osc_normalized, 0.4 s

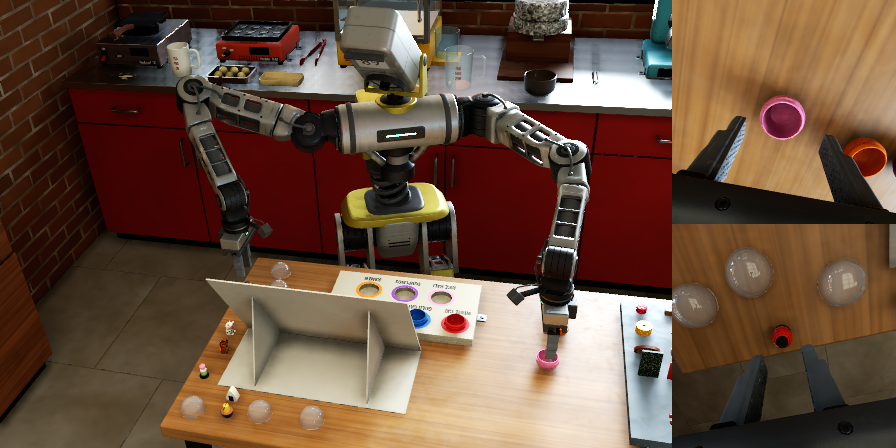R 209 -420 921, 0 0 -100, 94 -34 0, 34. L 579 238 908, 0 0 -100, -97 26 0, 68. Base. Camera 1750 -257 2034, -83 4 -55, 9 99 -7

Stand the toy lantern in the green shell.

[-0.011, 0.008, -0.113, 0.000, 0.000, 0.000, 0.39, 0.000, 0.000, 0.000, 0.000, 0.000, 0.000, -0.24, 0.000, 0.000, 0.000]
